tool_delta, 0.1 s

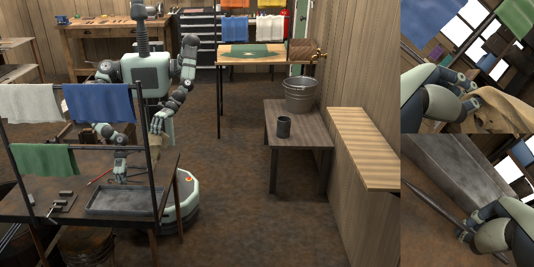R -409 985 1365, 8 100 -1, -15 0 -99, 0, tips 11 40 102, 17 44 105, 4 44 104, -10 40 101. L -223 698 1321, -29 85 -45, 35 53 77, 0, tips 17 -36 103, 24 -47 106, 3 -49 105, -11 -43 103. Base. Camera 1724, -2 47 88, 100 4 0

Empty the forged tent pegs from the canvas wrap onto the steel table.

R505500504500497498500t505520489i499484492m500496498r500499499 L500500500500500500501t499479489i493515493m501509496r500500500 B500500500
